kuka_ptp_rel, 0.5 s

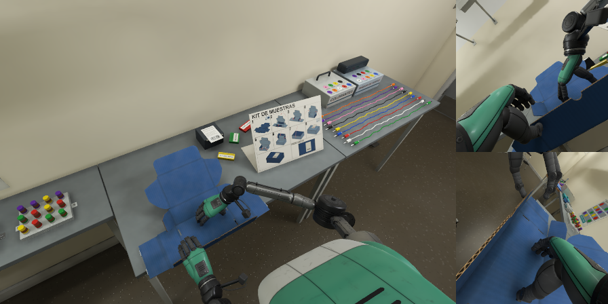R joints 63 32 -63 85 80 -60 -48, 547 -32 816, 16 0 -99, 9 100 1, 87, tips 15 -4 124, 21 98 125, 4 97 125, -12 98 122, -28 98 106. L joints -12 22 -31 135 -55 -43 59, 447 98 887, 74 -2 -67, -67 1 -74, 43, tips 17 -21 124, 21 -79 125, 4 -79 125, -13 -80 122, -27 -82 109. Torso joints 227. Base. Camera 114 196 1752, 57 -38 -73, -53 -85 3

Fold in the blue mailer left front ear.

R: PTP_REL {A1 -0.10, A2 0.04, A3 0.03, A4 -0.12, A5 0.13, A6 0.06, A7 -0.22}
R: GRIP(71.7)
R: SET_thumb({thumb_x 0.3, thumb_y 1.3, thumb_z -0.7})
R: SET_index({index_x 0.1, index_y -1.0, index_z -0.3})
L: PTP_REL {A1 7.61, A2 28.43, A3 8.06, A4 -0.38, A5 35.14, A6 7.98, A7 0.79}
L: GRIP(49.4)
L: SET_thumb({thumb_x -1.0, thumb_y 5.2, thumb_z 0.5})
